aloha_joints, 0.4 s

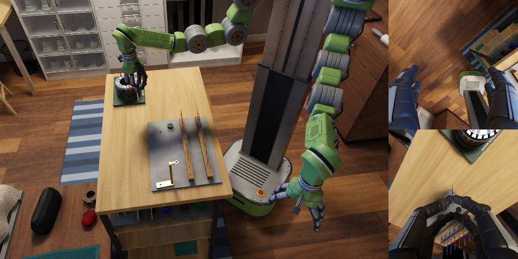R joints 42 9 62 37 127 148 -96, 449 -487 1025, 1 14 -99, -100 6 0, 0, tips 19 -6 146, 18 5 146, -18 5 145, -18 -4 145. L joints 14 47 25 36 127 138 -156, 655 346 1077, 0 0 -100, 0 -100 0, 126, tips 18 74 147, 18 -74 147, -18 -74 147, -18 74 147. Torso joints 815. Base. Camera 1185 342 1908, -55 -39 -74, -57 82 0
[0.240, 0.825, 0.429, 0.626, 2.221, 2.407, -2.727, 1.00, 0.018, 0.074, 0.147, 0.018, -0.074, 0.147, -0.018, -0.074, 0.147, -0.018, 0.074, 0.147, 0.732, 0.153, 1.079, 0.637, 2.224, 2.575, -1.670, 0.00, 0.019, -0.006, 0.146, 0.018, 0.005, 0.146, -0.018, 0.005, 0.145, -0.018, -0.004, 0.145, 0.815, 0.000, 0.000, 0.000]

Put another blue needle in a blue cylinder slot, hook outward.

[0.240, 0.826, 0.428, 0.625, 2.221, 2.405, -2.727, 1.00, 0.018, 0.074, 0.147, 0.018, -0.074, 0.147, -0.018, -0.074, 0.147, -0.018, 0.074, 0.147, 0.936, 0.522, 0.842, 0.386, 2.294, 2.405, -2.015, 0.00, 0.019, 0.020, 0.130, 0.018, -0.032, 0.119, -0.018, -0.028, 0.121, -0.018, 0.029, 0.120, 0.815, 0.000, 0.000, 0.000]
